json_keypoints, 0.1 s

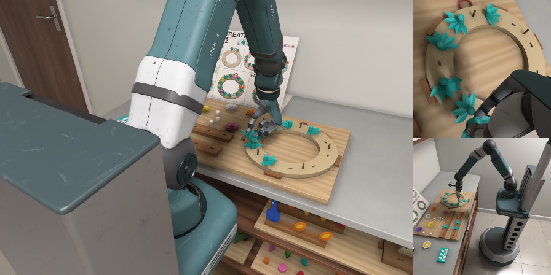R 518 44 100, -22 55 -81, 36 -72 -59, 3, tips 15 33 125, 16 58 126, 7 44 64. Base. Camera -195 -259 595, 69 46 -56, 54 -84 -3
{"arm": {"points": [543.9, -22.0, 196.8, 513.7, 51.9, 106.6, 521.9, 35.3, 93.1], "thumb": [15.0, 33.4, 124.6], "index": [15.7, 58.3, 126.1], "middle": [6.6, 44.2, 64.3]}, "base": [0.0, 0.0, 0.000]}

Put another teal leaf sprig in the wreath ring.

{"arm": {"points": [516.0, -70.8, 193.5, 507.2, 9.9, 104.5, 507.6, -6.0, 92.3], "thumb": [16.1, 42.3, 122.6], "index": [16.9, 50.1, 123.6], "middle": [6.6, 44.2, 64.1]}}
